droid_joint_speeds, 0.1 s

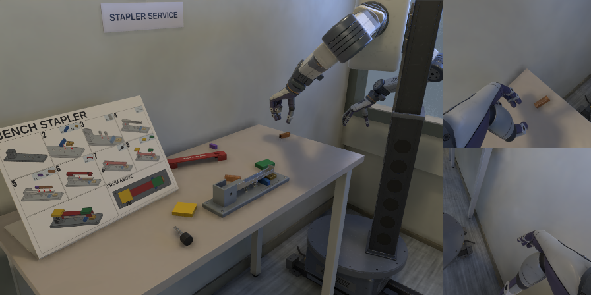R joints -56 -2 39 110 75 -50 -79, 100 -380 710, 0 0 -100, 97 26 0, 96, tips 15 -12 123, 21 106 124, 4 106 125, -13 107 122, -28 104 102. L joints 18 88 -62 142 20 -38 54, 324 259 897, 0 0 -100, -88 47 0, 39, tips 15 -20 124, 23 -74 125, 6 -74 125, -10 -40 66, -22 -39 60. Torso joints 758. Base. Camera -40 1607 1339, 39 -84 -38, -91 -42 0

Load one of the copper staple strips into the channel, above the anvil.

[0.00, 0.00, 0.00, 0.00, 0.00, 0.00, 0.00, 0.00, 0.000, 0.000, 0.000, 0.000, 0.000, 0.000, 0.000, 0.000, 0.000, 0.000, 0.000, 0.000, 0.000, 0.000, 0.000, -0.07, -0.70, -0.06, -0.09, -0.29, -0.56, -0.02, 0.59, 0.000, 0.000, 0.000, 0.000, 0.000, 0.000, 0.000, 0.000, 0.000, 0.000, 0.000, 0.000, 0.000, 0.000, 0.000, 0.000, 0.000, 0.000, 0.00]
